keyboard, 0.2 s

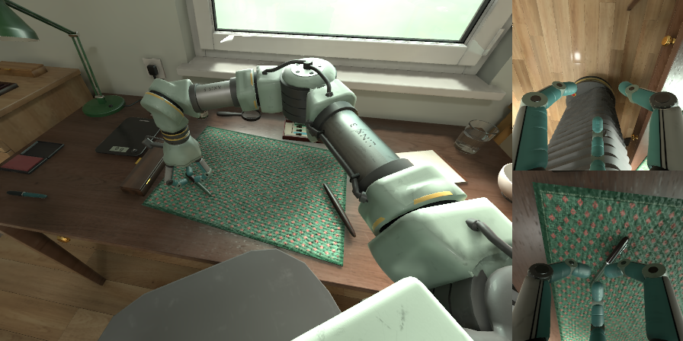R -183 458 405, 0 100 0, 68 0 74, 23, tips 0 -19 132, 17 10 133, -17 10 133. L -488 350 41, 0 100 0, -38 0 92, 71, tips 0 44 147, 37 -22 147, -37 -22 147. Base. Head -23 46. Camera 1251, 0 72 69, 100 0 0

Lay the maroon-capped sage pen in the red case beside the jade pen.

R> d6 f9 w7 z5 thumb 0 -3 1 index 3 1 0 middle -2 2 0
